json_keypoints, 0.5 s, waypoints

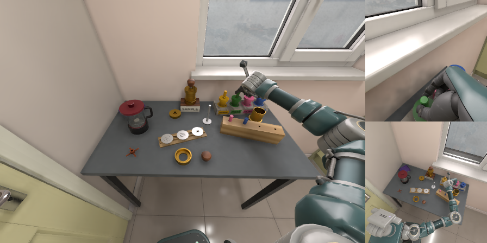R 680 -489 141, 62 12 -78, 22 -98 2, 4, tips 16 32 124, 16 59 126, 7 44 70, -10 41 62, -22 40 56. Base. Head -13 44. Camera 133 -24 518, 70 -16 -70, -22 -97 0
{"arm": {"points": [606.3, -504.2, 234.1, 677.5, -477.5, 140.5, 682.7, -501.1, 140.9], "thumb": [16.0, 32.3, 124.2], "index": [15.7, 59.3, 125.9], "middle": [6.7, 43.7, 69.6], "ring": [-9.7, 41.1, 61.8], "little": [-21.6, 40.1, 55.9]}, "base": [0.0, 0.0, 0.000], "head": [-0.226, 0.769]}

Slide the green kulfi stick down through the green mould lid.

{"arm": {"points": [606.5, -504.2, 232.5, 677.2, -476.5, 138.7, 682.9, -502.0, 139.1], "thumb": [15.8, 30.9, 124.8], "index": [15.7, 60.2, 126.0], "middle": [6.7, 43.7, 71.3], "ring": [-9.6, 41.3, 62.5], "little": [-21.1, 39.1, 56.5]}, "base": [0.1, 0.0, 0.000]}
